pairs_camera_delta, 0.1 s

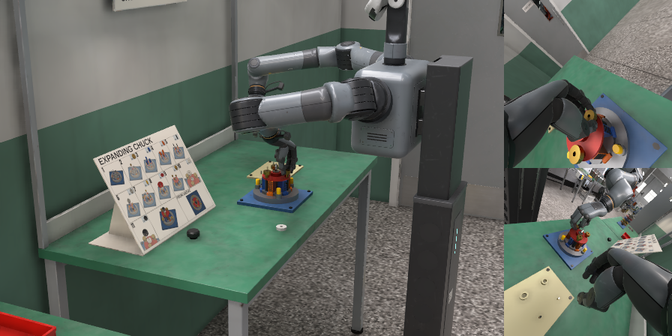R 28 -134 2518, 0 95 31, -12 30 -94, 28, tips 17 25 123, 26 69 125, 6 70 124, -13 40 66. L 113 6 2279, 0 95 31, -59 25 -76, 15, tips 18 -32 123, 25 -66 124, 6 -62 123, -14 -43 56. Base. Camera 813, 0 -95 -31

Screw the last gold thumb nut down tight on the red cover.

R: position x=+0 y=+0 z=+0 grip=+1 thumb thumb_x=+0 thumb_y=+0 thumb_z=+0 index index_x=+1 index_y=+1 index_z=+0 middle middle_x=+0 middle_y=+0 middle_z=+1 ring ring_x=+0 ring_y=+0 ring_z=+0 | L: position x=+1 y=-1 z=+0 rotation rx=+0.0 ry=+6.5 rz=+2.1 grip=-15 thumb thumb_x=-1 thumb_y=-23 thumb_z=-9 index index_x=-1 index_y=+15 index_z=-5 middle middle_x=+0 middle_y=+9 middle_z=-4 ring ring_x=+0 ring_y=-1 ring_z=+0 | base forward=+0 left=+0 turn_left=+0.0
